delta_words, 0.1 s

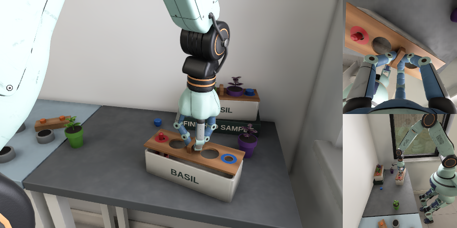R 55 354 500, -4 100 2, 88 4 -47, 7, tips 0 -16 146, 5 7 143, -6 7 143. Base. Camera 1261, -1 48 88, 100 1 0

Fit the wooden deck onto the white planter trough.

R down 11 tipaway 0 close 7t500517491i488489491m512490491
